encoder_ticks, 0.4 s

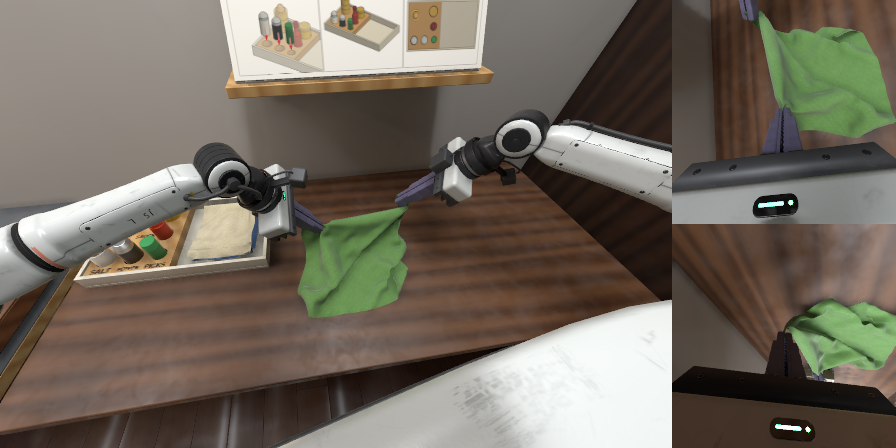R joints 45 78 -49 111 87 -55 152, 501 -316 902, 45 36 -82, -79 59 -17, 2. L joints 76 17 -83 88 -103 59 -34, 505 -100 880, 17 -52 -84, -94 17 -29, 2. Torso joints 337. Base. Head -19 49. Camera 144 -25 1303, 62 -21 -75, -32 -95 0
2564,2937,1490,3313,3043,1417,3774,2,2910,2237,1104,3054,878,2724,1661,2,337,0,0,2048,1834,2602

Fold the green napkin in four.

2571,2856,1471,3227,2982,1407,3753,0,2905,2181,1088,2945,876,2723,1616,0,337,0,0,2048,1835,2602
